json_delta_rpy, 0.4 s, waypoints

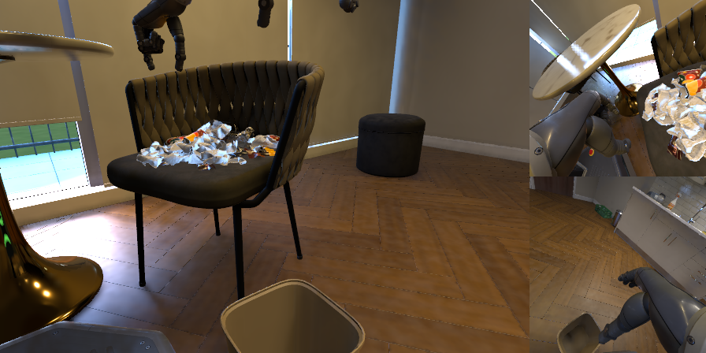R 438 -45 755, 20 1 -98, 42 -91 8, 96, tips 15 -12 123, 21 106 124, 4 106 125, -13 107 122, -28 104 102. L 386 335 703, 5 10 -99, 61 -79 -5, 34, tips 15 -13 124, 16 -79 125, 6 -44 74, -10 -40 66, -22 -39 60. Camera 135 -367 678, 56 77 -31, 80 -60 -2

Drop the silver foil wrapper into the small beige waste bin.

{"right": {"position": {"x": 10.2, "y": -70.0, "z": 20.0}, "rotation": {"roll": -1.8, "pitch": -10.8, "yaw": -4.9}}, "left": {"position": {"x": 24.0, "y": 7.1, "z": -10.0}, "rotation": {"roll": 6.4, "pitch": 5.8, "yaw": -14.8}, "grip": 0.17, "thumb": {"thumb_x": 0.2, "thumb_y": -14.1, "thumb_z": -1.4}, "index": {"index_x": 0.2, "index_y": 14.5, "index_z": -1.5}, "middle": {"middle_x": 0.0, "middle_y": 0.0, "middle_z": -0.1}, "ring": {"ring_x": 0.0, "ring_y": -0.2, "ring_z": -0.1}, "little": {"little_x": 0.2, "little_y": 0.0, "little_z": 0.0}}}
